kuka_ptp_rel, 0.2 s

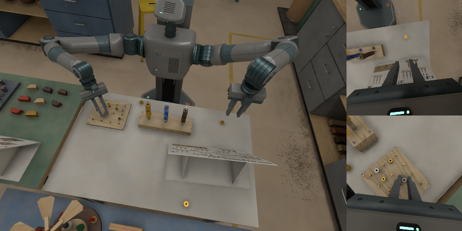R joints 102 71 -86 131 -85 77 21, 504 -293 858, 30 26 -92, 65 -76 0, 21. L joints 147 48 -121 92 -54 103 39, 524 358 1085, 0 0 -100, -1 100 0, 36. Torso joints 484. Base. Camera 998 110 1756, -52 -2 -85, -15 99 7

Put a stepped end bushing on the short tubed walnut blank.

R: PTP_REL {A1 -0.03, A2 -0.07, A3 0.02, A4 -0.04, A5 0.03, A6 0.00, A7 0.03}
R: GRIP(0.3)
